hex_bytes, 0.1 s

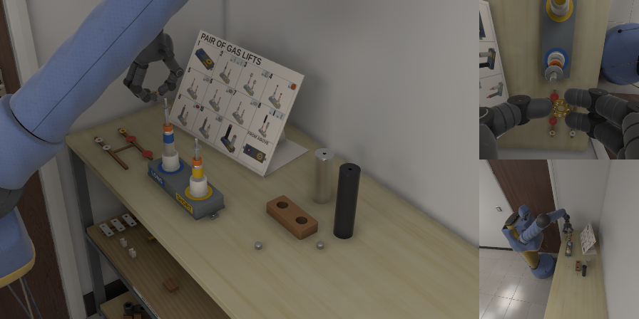R -220 863 1538, -1 100 1, -81 0 -59, 14, tips 0 -20 159, 15 15 160, -15 18 160. Base. Camera 1114, 0 57 82, 100 0 0

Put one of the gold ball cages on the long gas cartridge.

8677E97E0800800800ECF800800800800800800800800800800800800
